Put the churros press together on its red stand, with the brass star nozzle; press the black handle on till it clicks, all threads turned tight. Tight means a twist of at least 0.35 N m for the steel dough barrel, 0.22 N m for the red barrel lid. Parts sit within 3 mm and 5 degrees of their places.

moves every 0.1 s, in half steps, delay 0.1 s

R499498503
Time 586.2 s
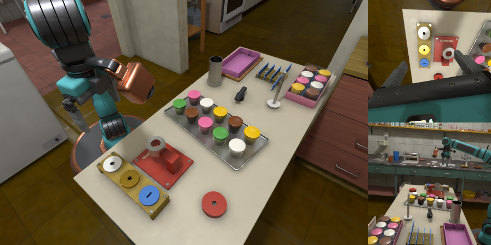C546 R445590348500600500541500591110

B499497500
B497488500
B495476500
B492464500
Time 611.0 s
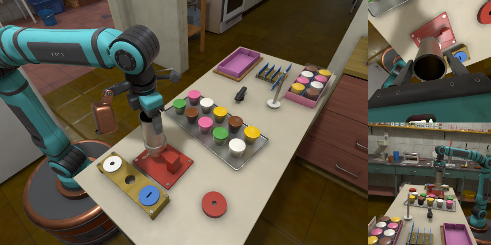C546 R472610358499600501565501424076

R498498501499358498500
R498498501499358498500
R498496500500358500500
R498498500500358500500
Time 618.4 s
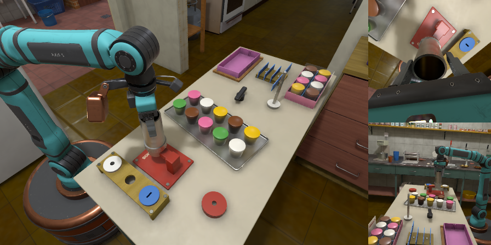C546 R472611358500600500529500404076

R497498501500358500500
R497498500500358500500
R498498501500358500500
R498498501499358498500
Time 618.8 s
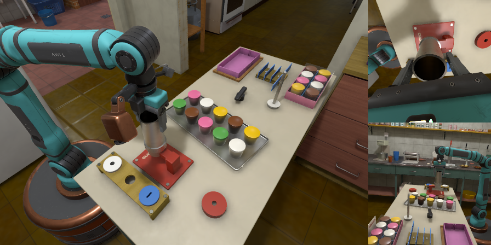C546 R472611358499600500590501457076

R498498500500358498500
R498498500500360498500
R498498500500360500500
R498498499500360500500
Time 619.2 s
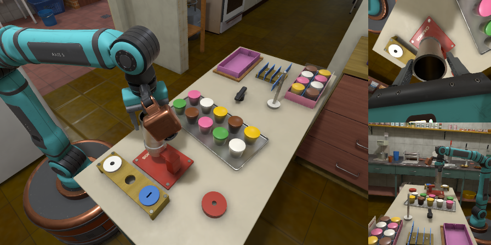C546 R472611358500600499592501538076

R497498501500358500500
R497498500501358499500
R498498501502358499500
R498498501502358499500
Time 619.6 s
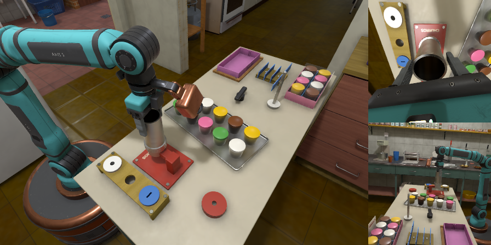C546 R472611358500600499534501594076

R498498500500358500500
R498496502500358500500
R498496501500358500500
R497498501502360501500
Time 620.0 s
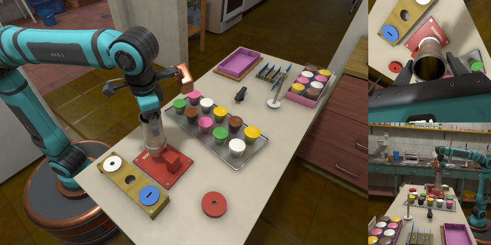C546 R472611358500600499453501588076

R497498500502360501500
R497498500500360500500
R498498501500358500500
R498498501500358500500
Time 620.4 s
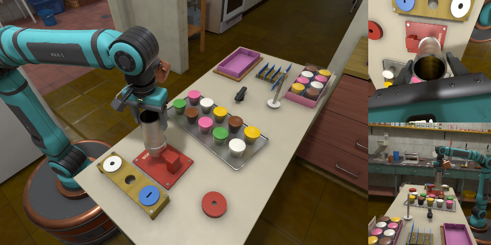C546 R472611358500600500403500525076

R498498500500358500500
R498498500500362500500
R497498501500376500500
R497498501499398502500
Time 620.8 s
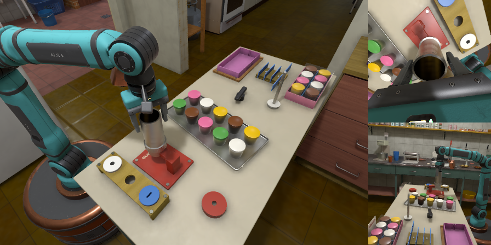C546 R472611358501600501416501445076

R499498501499436501500
R498498501498468501500
hold
hold
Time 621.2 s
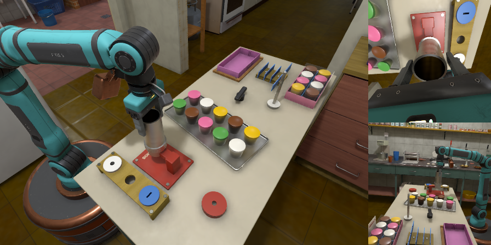C546 R472611358500600500450500413076

hold
R498498501500500500485
hold
hold
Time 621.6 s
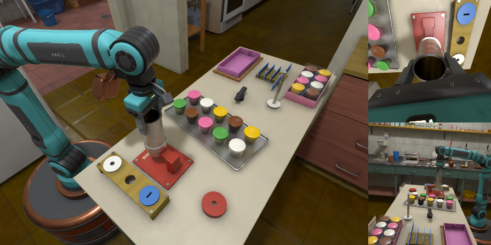C546 R472611358500600500451500413064

hold
R498498501502506499500
R498498501502526499496
R498498501500556500500
R498498501500590500500
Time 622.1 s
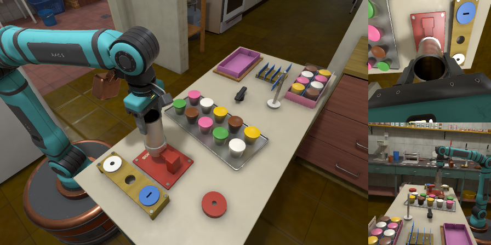C546 R472611358500600500447500415064

R498498501500618500500
R499498501500634500500
R497498500500640500500
R498498499500640500500
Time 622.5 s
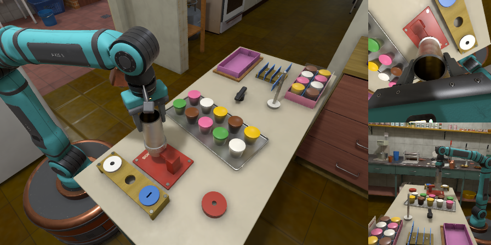C546 R472611358500600500408500461064

R498498500500640500500
R498498500500642500500
R498498500500642500500
R498498501500642500500
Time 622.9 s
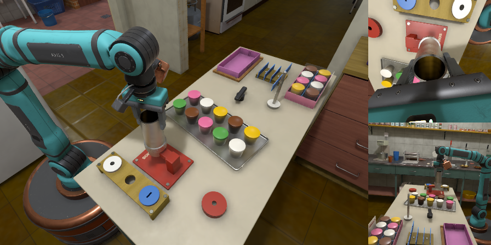C546 R472611358500600500409500541064

R497498500500642500500
R497498500500642500500
R497498501500640500500
R497498501500640500500
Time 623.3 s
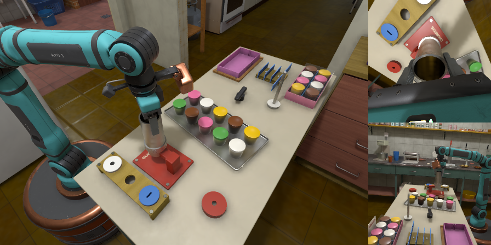C546 R472611358500600500470500595064

R498498500500640500500
R498498500500642502500
R498498501501642502500
R498498501500642500500
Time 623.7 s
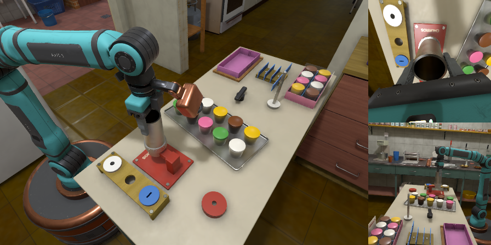C546 R472611358500600500550500587064

R497498500500642500500
R497498500500642500500
R497498501500642500500
R498498502500640502500
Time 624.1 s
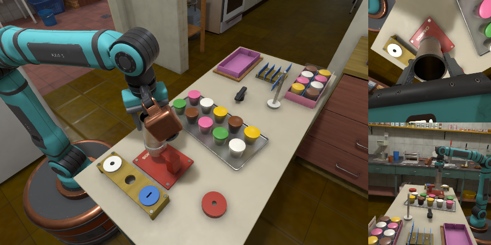C546 R472612358500600500598500521064

R498498502500640502500
R498498500500640502500
R498498501501642502500
R498498501500642500500
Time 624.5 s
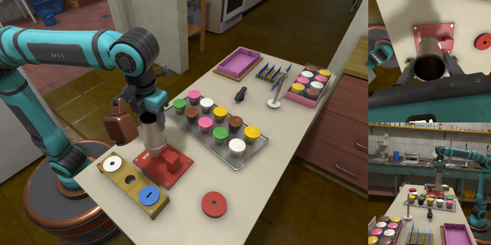C546 R472612358500600500581500442064

R499498501500638500500
R497498501500614500500
R497498501500588500500
R498498502500562500500
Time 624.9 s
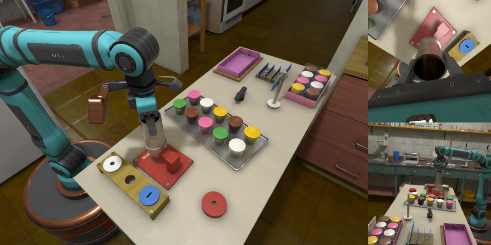C546 R472612358500600500515500401064

R498498502500544500500
R498498500500526500500
hold
hold
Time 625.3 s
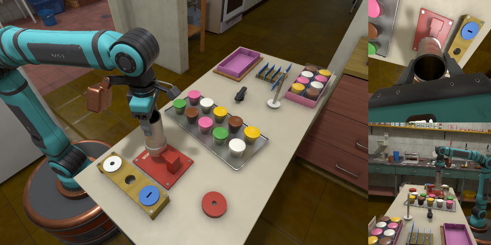C546 R472612358500600500484500401064

hold
R498496500500476500512
R498496500500448500500
R498498500500410500500
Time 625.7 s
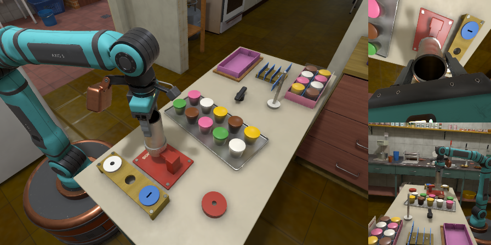C546 R472612358500600500489500401076

R498498502500384500500
R498498502500366500500
R498498501500360500500
R497498501500358500500
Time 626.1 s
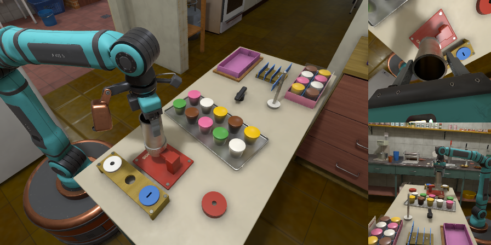C546 R472612358500600500553500415076

R497498500500358500500
R497498500500358500500
R498498501500358500500
R498498501499358498500
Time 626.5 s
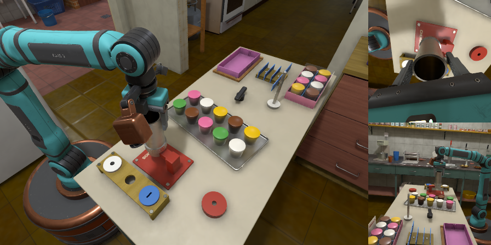C546 R472612358499600500598501483076

R498498500500358498500
R498496500500358498500
R497498501500360500500
R497498501500360500500
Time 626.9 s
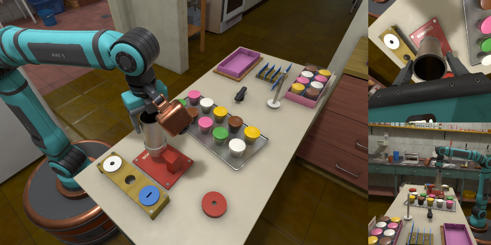C546 R472612358500600499579501561076

R497498500500358500500
R497496499502358499500
R498498501502358499500
R498498500502358500500
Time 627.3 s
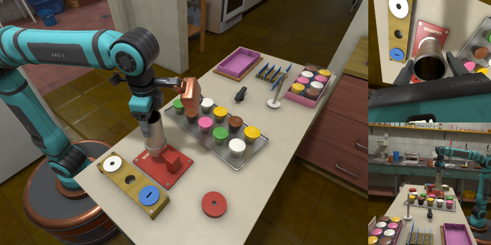C546 R472612358500600499508501600076

R498498500500358500500
R498498500500358500500
R497498501500360500500
R499498502502360501500
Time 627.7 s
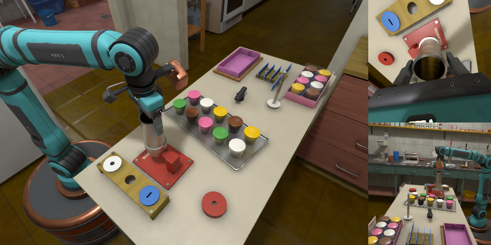C546 R472612358501600499431501572076

R498498501501362502500
R498498501500380500500
R498498501500406500500
R498496500500444500500
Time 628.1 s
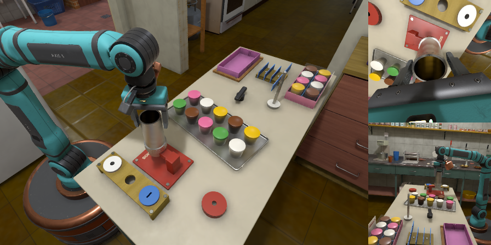C546 R472612358501600500400501504076

R498496500500472500500
hold
hold
R498498502
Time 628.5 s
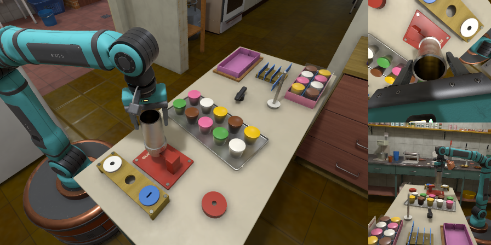C546 R472612358501600500401501485076

hold
R498498502500502500485
R498498500
hold
hold
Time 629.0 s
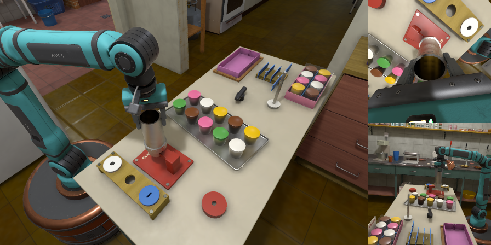C546 R472612358500600500401500486064

R498498500500516500496
R498498500500548500500
R498498500500584500500
R498498500500614500500
